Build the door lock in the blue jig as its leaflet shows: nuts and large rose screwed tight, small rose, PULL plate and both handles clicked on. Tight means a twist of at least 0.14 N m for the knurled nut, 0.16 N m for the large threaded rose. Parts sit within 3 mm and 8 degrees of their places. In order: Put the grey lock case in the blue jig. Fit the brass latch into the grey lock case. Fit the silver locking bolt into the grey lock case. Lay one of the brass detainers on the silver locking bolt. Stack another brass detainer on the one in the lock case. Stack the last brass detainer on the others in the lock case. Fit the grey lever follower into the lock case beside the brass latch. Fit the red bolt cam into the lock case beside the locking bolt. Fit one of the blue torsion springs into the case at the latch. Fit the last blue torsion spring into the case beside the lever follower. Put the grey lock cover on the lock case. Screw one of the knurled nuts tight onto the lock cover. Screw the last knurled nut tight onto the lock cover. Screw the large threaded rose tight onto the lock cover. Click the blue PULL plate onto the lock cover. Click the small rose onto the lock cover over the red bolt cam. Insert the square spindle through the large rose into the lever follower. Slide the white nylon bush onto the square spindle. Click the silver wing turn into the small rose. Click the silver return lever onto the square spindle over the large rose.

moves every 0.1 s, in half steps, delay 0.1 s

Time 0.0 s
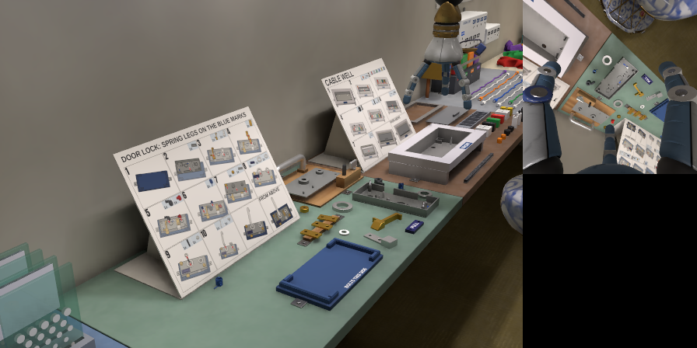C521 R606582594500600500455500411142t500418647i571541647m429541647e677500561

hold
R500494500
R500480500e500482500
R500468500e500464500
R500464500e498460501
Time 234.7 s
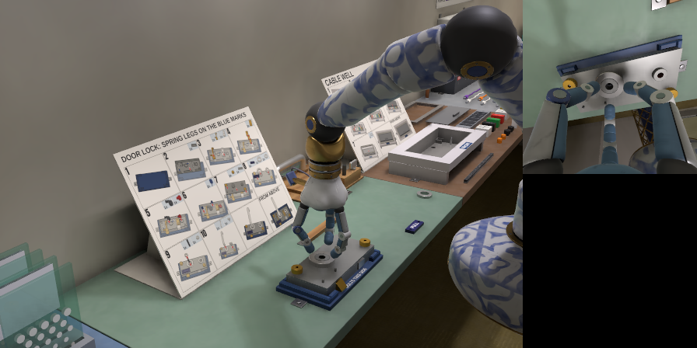C521 R524630498500600500598500518036t500475647i522515647m477513648e568526444

hold
hold
Rt500492503i507503503m494504503
Rt500477505i523513505m477513505
Rt500457503i532518503m467519503
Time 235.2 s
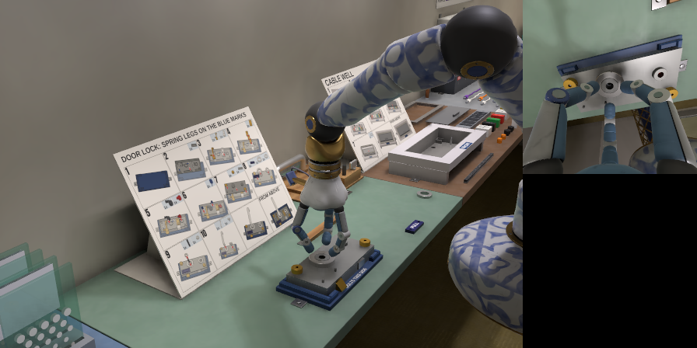C521 R524630498500600500598500518064t500460651i535520651m465520651e568526444

Rt500454498i540523498m460523498
Rt500468495i529517495m471517495
Rt500484496i518511495m482510495
Rt500494498
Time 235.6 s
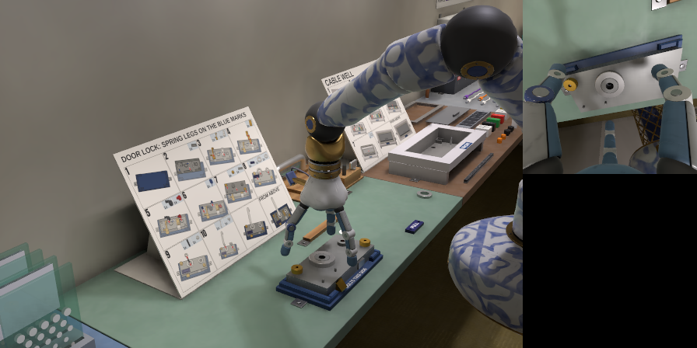C521 R524630498500600500598500518141t500421647i567539648m432539648e568526444

Rt500499500
Rt500499499
R504498503501498502500t500505500i498499500m502499500
R519492515500488500500t500512500i493496500m507496500
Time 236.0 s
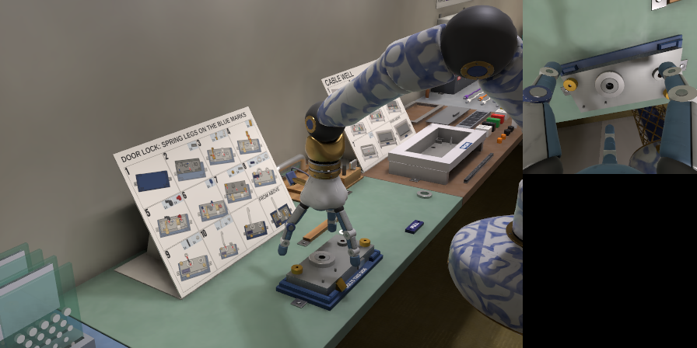C521 R525630499500600500598500518142t500420647i570541647m430540647e568526444

R540488533500476500500t500512500i490494500m510495500
R567496557500462500500t500509499i491494499m509495499
R589506572500450500500t500506499i491494499m509495499e508462561
R597512579500444500500t500504500i490494500m510494500
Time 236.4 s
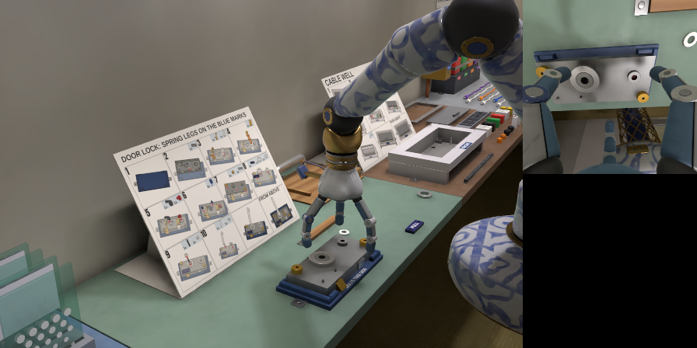C521 R538630510499600500590501544117t500434646i558533646m442533647e570518453

R600512580502440499500t500504500i489494500m511494500
R603512581501440497500t500506500i489494500m511494500
R601512582501440497500t500507500i489494500m510494500
R601512582502440499500t500508500i489494499m510494500
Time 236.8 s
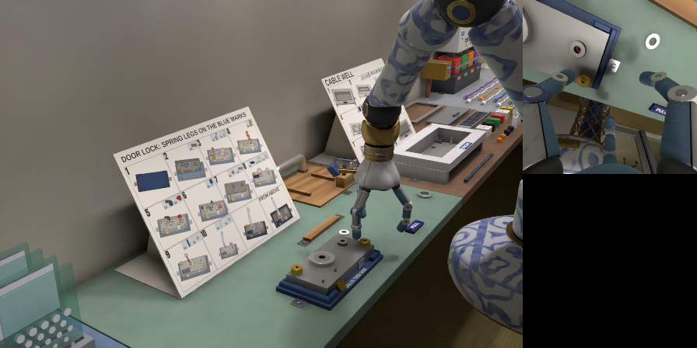C521 R562633529499600499557501582090t500442647i543525646m456525647e573510474

R601512582502440499500t500508500i489494495m510494496
R600512580501442497500t500509500i490494491m510494492e520496592
R592514573501446497500t500509500i490494488m511494488e519502585
R571522555502458499500t500510497i497498494m504498494e515508574
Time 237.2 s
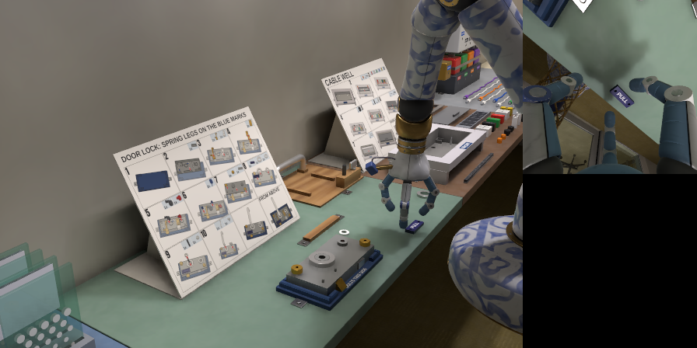C521 R582636546499600500519501598061t500453647i529517636m470517637e578508495

R546526534502474499500t500512492i497498495m504498494
R519518515502488499500t500512489
Rt500510493i498499499m502499499
R500500500t500505500i495497497m505497497
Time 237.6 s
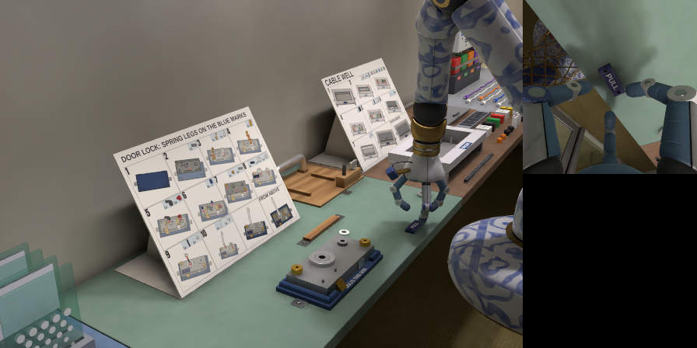C521 R586639549499600500511500599048t500468636i527516633m472516634e579510502

Rt500499500i500500499m500500499
Rt500500496
Rt500499498i499500500m501499499
Rt500501497i501501501m499500500
